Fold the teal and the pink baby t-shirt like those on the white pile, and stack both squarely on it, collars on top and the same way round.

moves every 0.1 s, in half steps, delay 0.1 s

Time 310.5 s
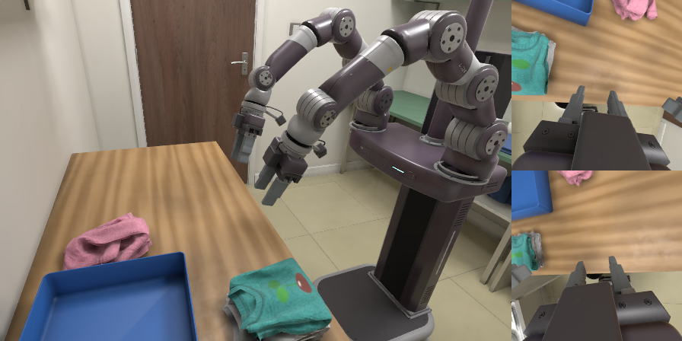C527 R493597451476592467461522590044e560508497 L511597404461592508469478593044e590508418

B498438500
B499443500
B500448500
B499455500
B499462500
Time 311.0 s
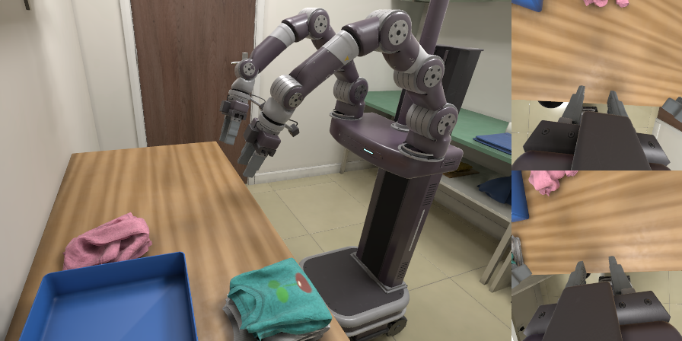C527 R482597482476591467461522590044e548508528 L499597435461592508469479593044e578508449

B500470500
B500478500
B500486500
hold
B505499501
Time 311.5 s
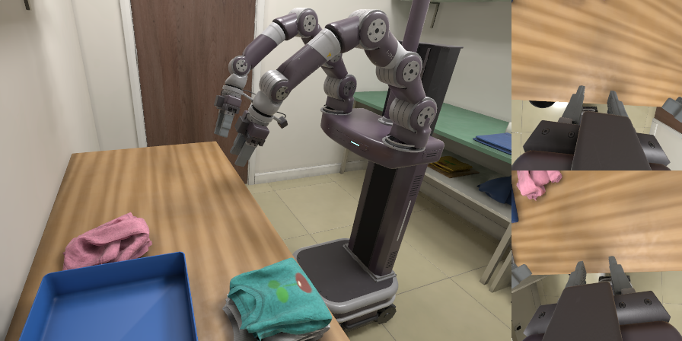C527 R477597496476591467461522590044e543508542 L494597449461592508469479593044e573508463

B513499503
B522497506
B530496508
L497500503500500500500 B538495509
B544494510
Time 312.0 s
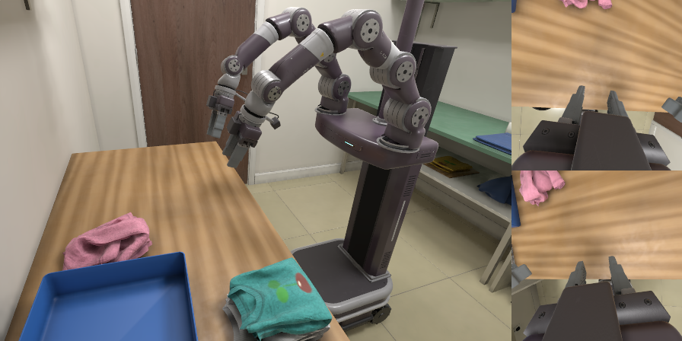C527 R469597491477591467460522589044e534508538 L487597445460592508467478592044e565509460

B550494512
B555494514
B559493514
B562492515
B563492515
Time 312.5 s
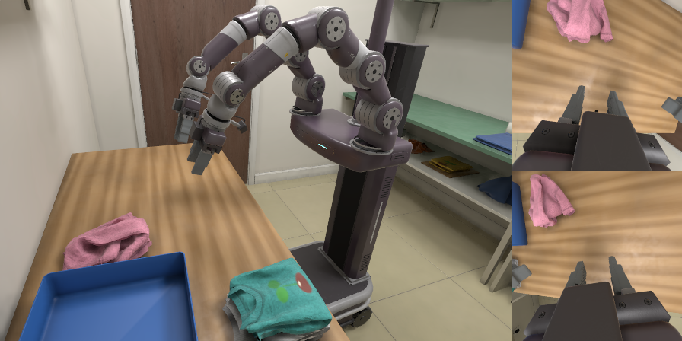C527 R443597476478592466456522587044e506508527 L464597431460591506463478590044e541509450

L502498501 B563492515
B562492515
B560493515
B556493514
B551494512
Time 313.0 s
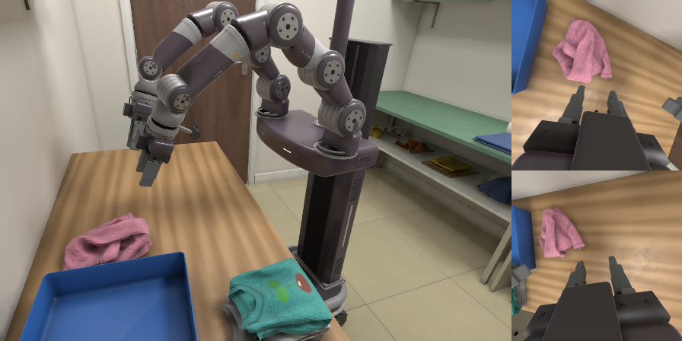C527 R413597457480592465451522584044e474508511 L436597413460592503458478588044e513508437

B547494511
B540495510
B532496508
B524497506
B516498504
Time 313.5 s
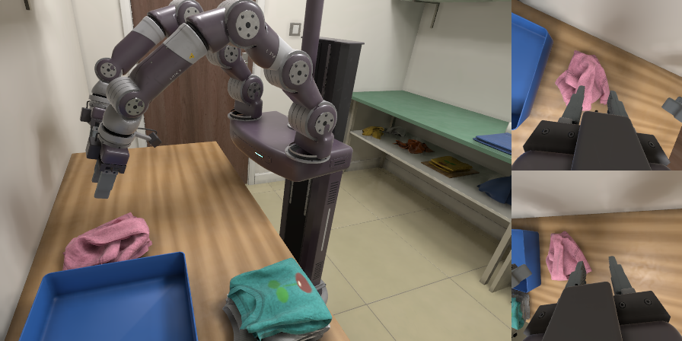C527 R393597442482592464448522582044e451507499 L417597399460592502454478586044e494508426

hold
hold
hold
hold
hold
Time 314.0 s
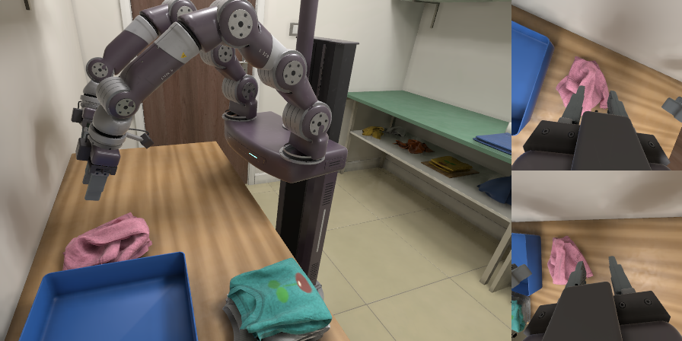C527 R390597440482591464447522582044e448507497 L415597397460591501454478586044e491508424

hold
hold
hold
hold
hold
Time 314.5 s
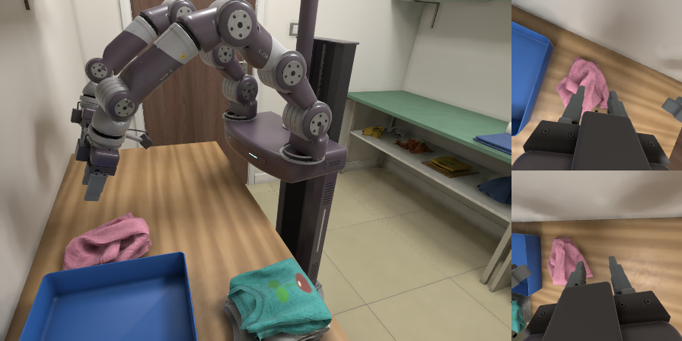C527 R390597440482592464447522582044e447508497 L415597397460592502454478586044e491508424

R511514483502492501500 L507514488497504497500
R521530465504482502497 L513530475495506491497
R523534460505480504500 L514538471493506491500
R524534462505480504500 L512536472493508491500
R523532466504480502500 L512532477495508491500
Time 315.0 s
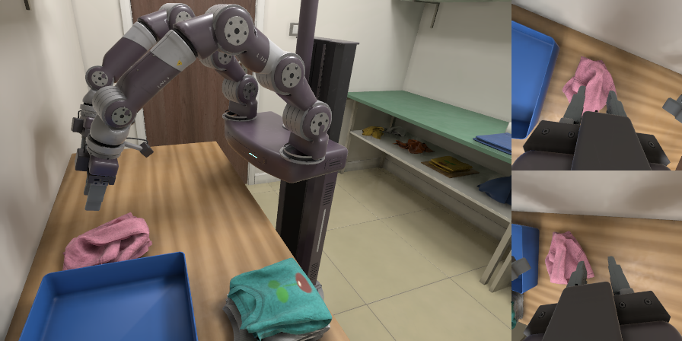C527 R393603434484592465439519577041e447511492 L417603392464593500456483588041e488512421

R520532467504480502497 L510530480493506491497
R519532471505480504500 L509530484493506491500
R518530473503480503500 L507530488493508491500
R517530475501482503500 L506530490494506493500
R514530476501486503500 L504528491495502496500
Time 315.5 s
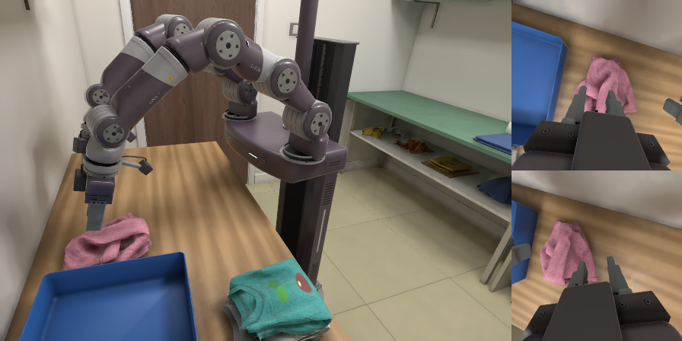C527 R398612425489594466425514564038e446519485 L419612387473596497462492592038e485518418

R514530478499486502500 L501528492496500494500
R515530480499486502497 L499526491494502493497
R512528481499488502500 L499526493493502495500
R511528483499488502500 L498526495495502496500
R511528485499486502500 L497524497495500496500
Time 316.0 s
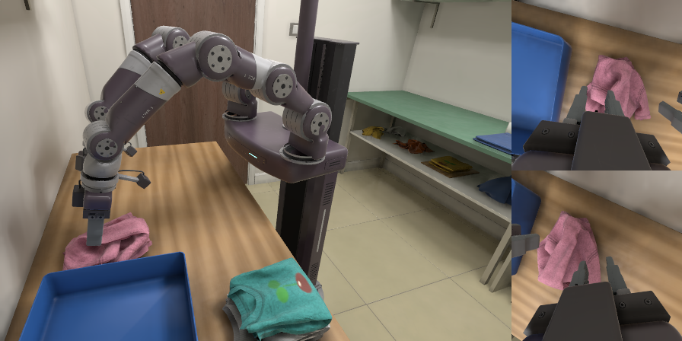C527 R402621418492594466416512554035e445526479 L419620384478597494463498593035e481524417

R509526489499488502500 L497522497495500496500
R505514493499492502500 L496512498
R503502499
hold
hold
